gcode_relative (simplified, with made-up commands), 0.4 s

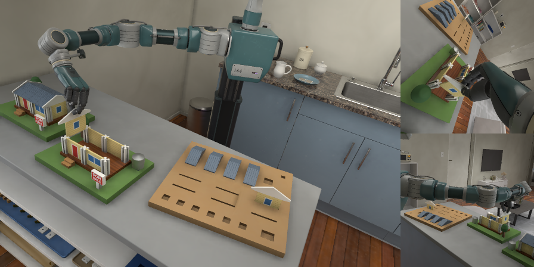R 478 -599 1043, 25 -7 -97, 47 88 5, 2, tips 15 37 125, 24 54 126, 6 53 126, -10 41 63, -22 39 57. Base. Camera 1323 -265 1538, -85 9 -53, 1 99 15

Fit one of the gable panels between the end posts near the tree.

G91 G1 X-0.2 Y-0.1 Z-4.4 A0.0 B0.0 C0.0 S0.0
